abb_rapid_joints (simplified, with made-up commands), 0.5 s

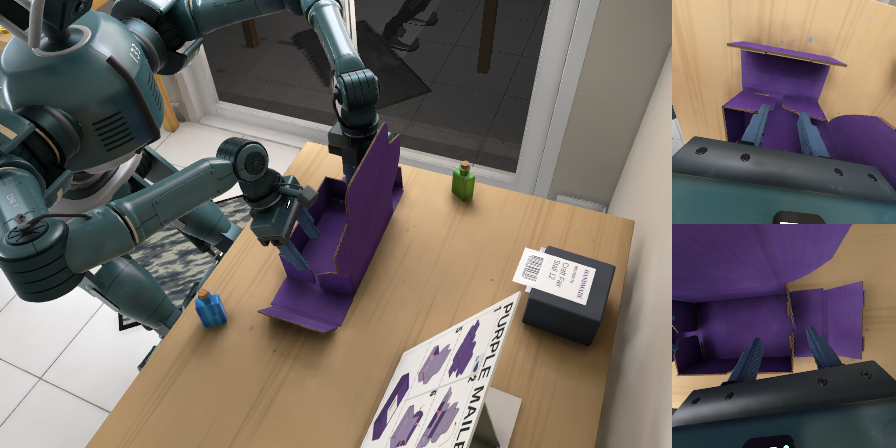R joints 104 34 -103 105 -98 72 -115, 508 -104 97, 35 6 -94, 13 -99 -2, 61. L joints 104 22 -110 78 -72 77 -43, 533 97 71, 0 -5 -100, 100 -8 1, 41. Torso joints 250. Base. Camera 854 -636 852, -31 59 -74, 92 38 -9
T_ROB_R: MoveAbsJ [104.2,34.2,-102.9,104.5,-97.9,72.1,-115.0], v10, fine, tool0;
T_ROB_R: g_MoveTo 60.5;
T_ROB_L: MoveAbsJ [104.0,22.0,-110.1,77.6,-72.0,76.6,-43.1], v10, fine, tool0;
T_ROB_L: g_MoveTo 40.6;
Set_torso [249.8];
Set_base [0.0,0.0,0.0];

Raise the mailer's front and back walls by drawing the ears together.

T_ROB_R: MoveAbsJ [101.8,46.9,-101.2,91.7,-82.5,80.6,-135.8], v300, fine, tool0;
T_ROB_R: g_MoveTo 50.0;
T_ROB_L: MoveAbsJ [102.5,21.4,-110.6,76.1,-72.2,76.1,-44.2], v20, fine, tool0;
T_ROB_L: g_MoveTo 42.0;
Set_torso [248.9];
